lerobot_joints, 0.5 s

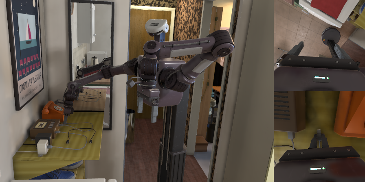R joints 50 67 -67 67 -58 -9 96, 507 -524 21, 20 -5 -98, -21 -98 0, 14. L joints 17 134 0 131 -73 45 131, 319 356 376, 0 0 -100, 0 -100 0, 110. Torso joints 938. Base. Camera 797 1174 732, -45 -86 -26, -89 45 5
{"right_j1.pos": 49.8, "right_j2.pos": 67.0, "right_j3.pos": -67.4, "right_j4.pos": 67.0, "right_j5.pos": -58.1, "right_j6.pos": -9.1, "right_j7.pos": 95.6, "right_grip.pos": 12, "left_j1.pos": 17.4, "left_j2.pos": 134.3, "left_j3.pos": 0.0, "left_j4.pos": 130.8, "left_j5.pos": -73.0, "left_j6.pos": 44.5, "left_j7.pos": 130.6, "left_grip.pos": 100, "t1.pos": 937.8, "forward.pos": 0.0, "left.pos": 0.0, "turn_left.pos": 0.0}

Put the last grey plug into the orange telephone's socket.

{"right_j1.pos": 47.2, "right_j2.pos": 74.9, "right_j3.pos": -65.5, "right_j4.pos": 70.2, "right_j5.pos": -58.4, "right_j6.pos": -5.3, "right_j7.pos": 97.7, "right_grip.pos": 0, "left_j1.pos": 17.3, "left_j2.pos": 134.3, "left_j3.pos": 0.1, "left_j4.pos": 130.8, "left_j5.pos": -72.9, "left_j6.pos": 44.5, "left_j7.pos": 130.7, "left_grip.pos": 100, "t1.pos": 937.8, "forward.pos": -0.1, "left.pos": 0.0, "turn_left.pos": 0.0}
